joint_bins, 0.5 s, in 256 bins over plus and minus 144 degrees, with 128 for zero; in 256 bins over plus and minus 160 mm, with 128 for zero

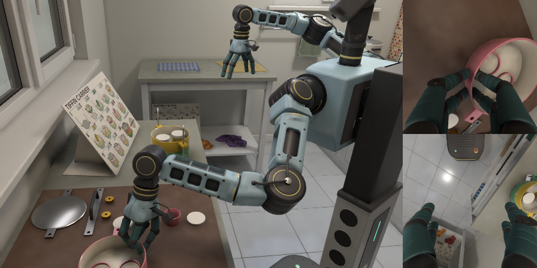R joints 118 1 -96 63 117 -98 -27, 472 48 302, 0 0 -100, 0 100 0, 112, tips 19 -66 131, 19 66 131, -19 66 131, -19 -66 131. L joints -49 38 71 99 -133 95 62, 124 700 44, -6 25 -97, -25 93 26, 0, tips 18 8 130, 19 -6 131, -19 -7 130, -19 6 131. Torso joints 707. Base. Camera -422 944 636, 70 -56 -44, -61 -79 2

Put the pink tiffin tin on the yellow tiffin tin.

128 128 128 128 128 128 128 255 128 128 128 128 128 128 128 128 128 128 128 128 127 134 136 135 133 140 130 0 128 123 123 128 135 121 128 134 121 128 122 121 128 128 128 128
